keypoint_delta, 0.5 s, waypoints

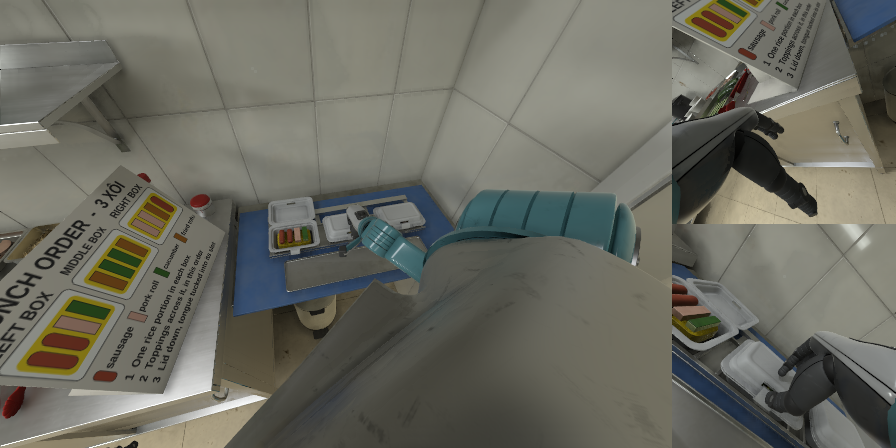R 50 547 454, -7 94 32, -21 -33 92, 17, tips 15 22 124, 16 66 124, 7 43 66. L -342 586 -87, 0 100 0, 74 0 -67, 96, tips 15 12 123, 21 -106 124, 4 -106 125. Base. Head -48 49. Camera 627, 0 76 65, 100 0 0

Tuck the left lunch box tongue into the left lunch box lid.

R448467541507504478505507488t500501500i499507501m500500508 L500500500 B500500500
